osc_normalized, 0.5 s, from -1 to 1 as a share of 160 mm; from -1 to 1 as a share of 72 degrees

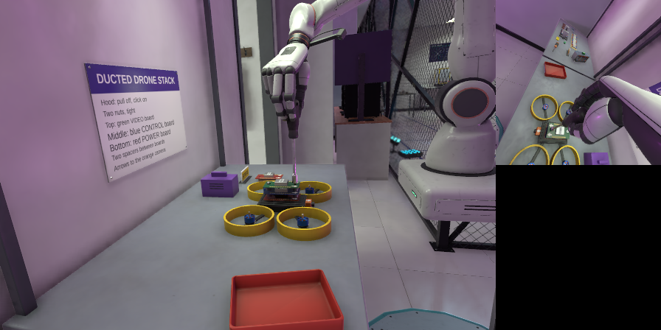R 492 67 1148, 2 0 -100, 35 94 1, 26, tips 21 42 177, 34 89 178, 9 90 178, -14 61 79, -31 59 72. Base. Camera 383 887 1215, 28 -93 -25, -96 -27 -8

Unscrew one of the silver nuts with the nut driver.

[0.006, 0.004, 0.032, 0.004, -0.006, 0.593, 0.83, 0.000, 0.000, 0.000, 0.000, 0.000, 0.000, 0.000, 0.000, 0.000, 0.000, 0.000, 0.000, 0.000, 0.000, 0.000, 0.000, 0.000, 0.000]
